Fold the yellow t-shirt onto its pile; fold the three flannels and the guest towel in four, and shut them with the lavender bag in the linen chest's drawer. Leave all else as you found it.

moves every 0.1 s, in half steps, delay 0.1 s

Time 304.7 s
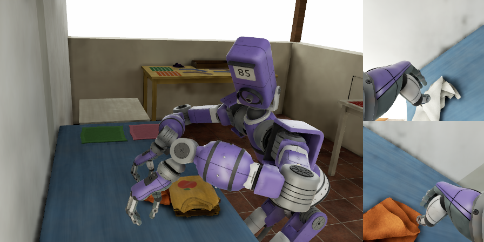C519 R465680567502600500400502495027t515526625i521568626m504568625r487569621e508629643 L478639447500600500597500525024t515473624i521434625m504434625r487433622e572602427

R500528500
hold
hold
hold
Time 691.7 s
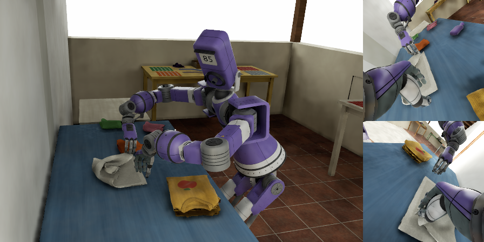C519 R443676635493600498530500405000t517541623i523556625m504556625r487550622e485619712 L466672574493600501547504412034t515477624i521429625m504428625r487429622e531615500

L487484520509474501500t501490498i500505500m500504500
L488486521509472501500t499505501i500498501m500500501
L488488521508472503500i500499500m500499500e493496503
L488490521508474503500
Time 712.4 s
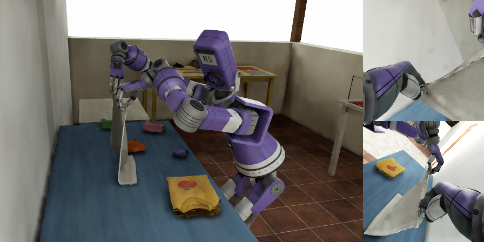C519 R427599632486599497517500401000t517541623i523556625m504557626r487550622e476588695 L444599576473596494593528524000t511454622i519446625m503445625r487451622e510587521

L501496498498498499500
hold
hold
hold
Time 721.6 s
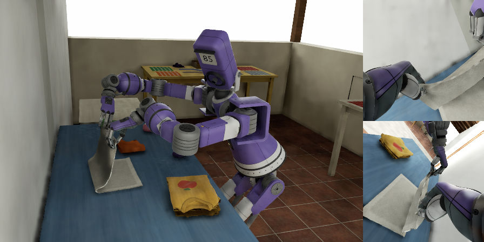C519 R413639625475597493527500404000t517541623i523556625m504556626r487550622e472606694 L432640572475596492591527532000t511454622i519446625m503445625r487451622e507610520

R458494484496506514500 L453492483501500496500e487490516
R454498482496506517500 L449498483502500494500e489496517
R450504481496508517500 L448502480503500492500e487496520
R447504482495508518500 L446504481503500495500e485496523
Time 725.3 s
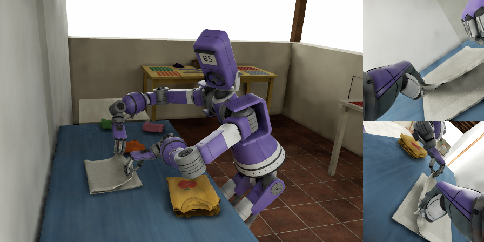C519 R430675631490599497533500405000t517541623i523556625m504556626r487550622e478620702 L449677578459590486585544529000t511454622i519446625m503445625r487451622e512634520

R488480497 L489480495501500498500
R486476496498502503500 L486474493502500497500
R484472494 L483472493502500497500e493474496
R482468495499502504500 L480468494501500496500
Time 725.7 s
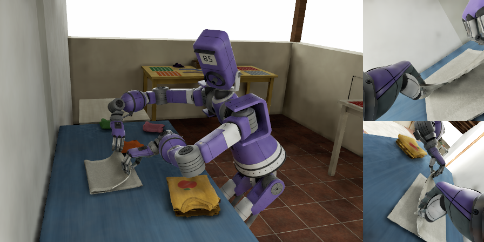C519 R427670630488599496532500405000t517541623i523556625m504556626r487550622e477619701 L446672577460591487586542529000t511454622i519446625m503445625r487451622e511630520

R480466494499502504500 L481468492501500496500
R481466492498502503500 L481466492502500497500
R483468493498502503500 L481466492502498497500
R483468493498502506500 L480466494501500496500
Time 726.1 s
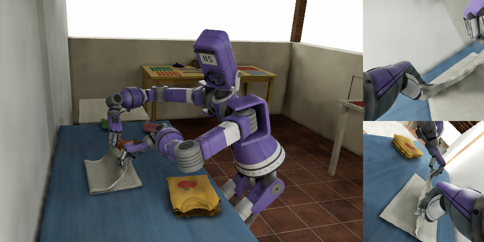C519 R423663628485599495530500405000t517541623i523556625m504556626r487550622e476616699 L442665576463592488587539530000t511454622i519446625m503445625r487451622e510626519

R482468495 L480466494501500496500
R482468495499502504500 L481468492502500497500
R483470493498502503500 L483470493502500497500e496476499
R484472494498500503500 L484472494
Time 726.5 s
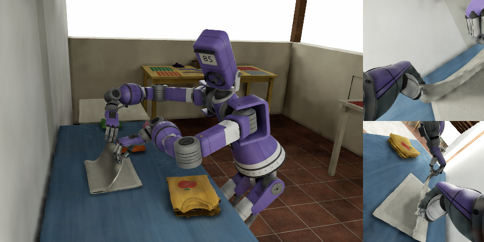C519 R419656627482598494529500404000t517541623i523556625m504556626r487550622e474614697 L438658574466593489588536530000t511454622i519446625m503445625r487451622e509621519

R488478497498500503500 L488478497501500498500
R491484496 L492486497501500498500
L495492497
hold
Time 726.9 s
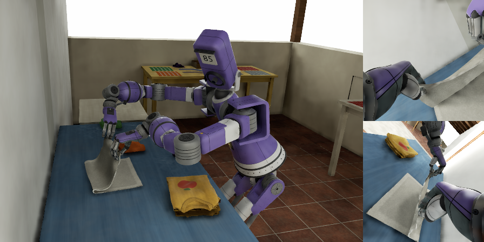C519 R417653626481598493529499404000t517541623i523556625m504556626r487550622e474613696 L436655574467594489589535531000t511454622i519446625m503445625r487451622e509619519

hold
hold
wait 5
R503506502 L503506502
R508512503501500498500e503498507 L508514503
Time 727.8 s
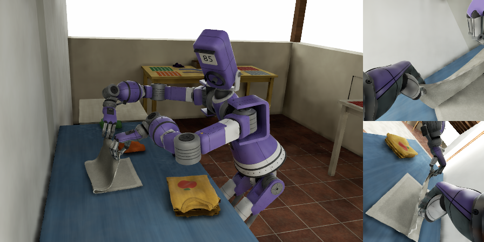C519 R417653626481598493529499404000t517541623i523556625m504556626r487550622e474613696 L436655574467594489589535531000t511454622i519446625m503445625r487451622e509619519

R511520505502500497500e503500507 L514522504499500502500
R516526506502500497500 L518528505498500503500
R519532508502500497500 L522532507498500503500
R521534509502498497500 L523536508498500503500
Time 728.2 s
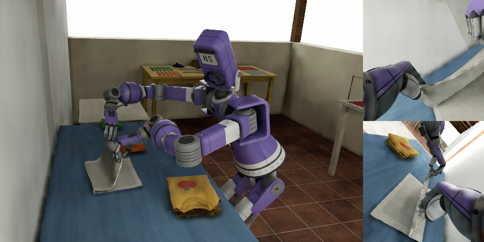C519 R420658627483598495529500404000t517541623i523556625m504556626r487550622e475614698 L439659575465593488588537530000t511454622i519446625m503445625r487451622e510623519

R523536508502498494500 L523536508497500505500e503518502
R523538508 L523536508497500505500
R523534508502500497500 L523534508498500506500
R523536508503498495500 L526534508
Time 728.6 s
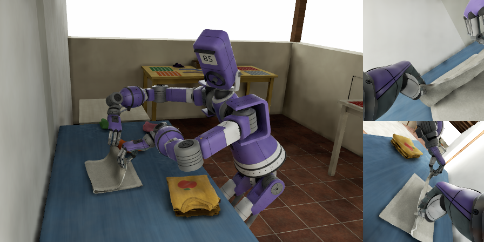C519 R425666629486599496530500405000t517541623i523556625m504556626r487550622e477617701 L444667576462592487587540529000t511454622i519446625m503445625r487451622e511628519

R523536508502498494500 L526536508498500503500
R523536508502498494500 L526534508497500505500
R523534508502498494500 L525534509498500506500e504522505
R524536507502498494500e506508509 L526534508498500506500e504520505
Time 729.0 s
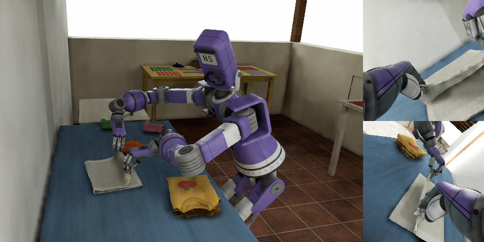C519 R430673631490599497531500405000t517541623i523556625m504556626r487550622e479620703 L450674578459590486585543529000t511454622i519446625m503445625r487451622e512633520

R522536507502500494500e508504510 L526532508498500506500
R522534507502500494500 L525532509497500505500
R522532507 L523530508498500503500
R519530508502500497500 L520526506499500504500
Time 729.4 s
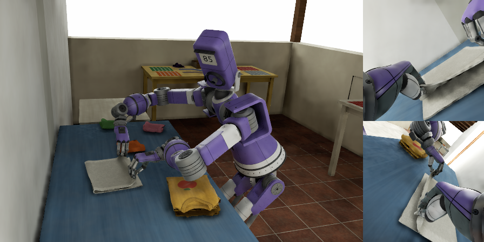C519 R435680632494600498532500405000t517541623i523556625m504556626r487550622e480622705 L455681580455588484583547528000t511454622i519446625m503445625r487451622e513638522

R513524506502500497500 L516520506499500504500
R511516502501498496500 L511514505
R506508502 L506508502
R502502501500500500500
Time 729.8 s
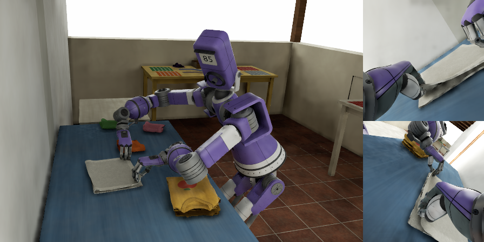C519 R438685633496600499532500405000t517541623i523556625m504556626r487550622e481623705 L458685581453587484582549528000t511454622i519446625m503445625r487451622e514641522

R500500500
hold
hold
hold
R500502500 L498504499499500502500
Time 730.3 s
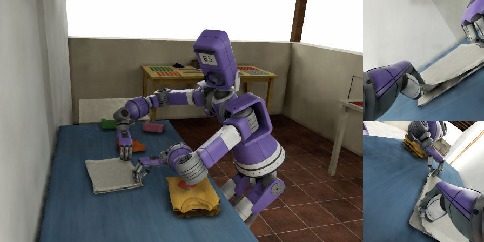C519 R438685634496600499532500405000t517541623i523556625m504556626r487550622e481624705 L458685581453587484582549528000t511454622i519446625m503445625r487451622e514641522

R500504500 L498508499
R500506500 L498512499
L498512499
R500504500501500498500 L498512499
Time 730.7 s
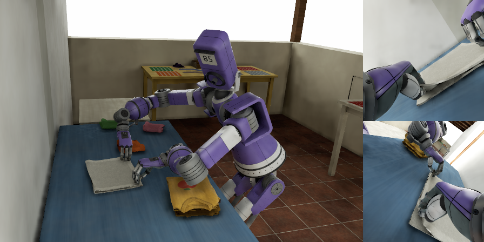C519 R438686633496600499532500405000t517541623i523556625m504556626r487550622e481624705 L457687581453587484582550528000t511454622i519446625m503445625r487451622e515642523

R498504499 L497510501
L498508499
R500504500
L501504498
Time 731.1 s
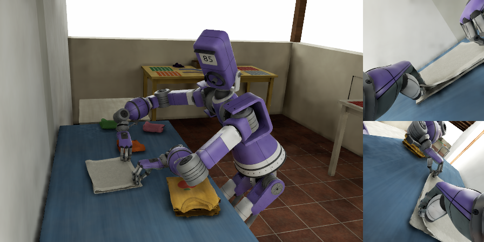C519 R438686633497600499532500405000t517541623i523556625m504556625r487550622e481624705 L457688581452586484582550528000t511454622i518446625m503445625r487451622e515642523

R502502501 L503504499
R506502502 L504504501
R512502503 L509506501
R517502504 L512506503
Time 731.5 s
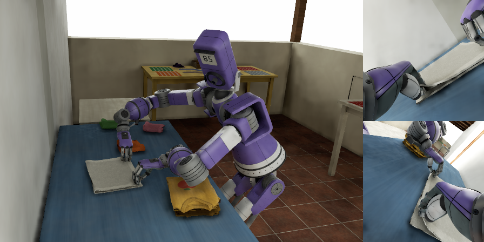C519 R439686634497600499532500405000t517541623i523556625m504556625r487550622e481624706 L458688581452586484582550528000t511454622i518446625m503445625r487451622e515643523

R518504505500502500500 L515508503499502497500
R520504506 L517508504501502496500
R524502507500502500500 L519510503501502496500
R528502509500502500500 L521512504501502496500
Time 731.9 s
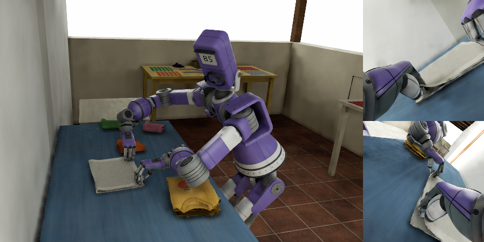C519 R444687635496600499531500405000t517541623i523556625m504556625r487550622e484624709 L461688581453587485582550527000t511454622i518446625m503445625r487451622e516643522

R532504509 L526512505502504494500
R534504510501502498500 L527514506500504493500
R535502509501504498500 L530516506500504493500
R538504511 L532518507501504491500
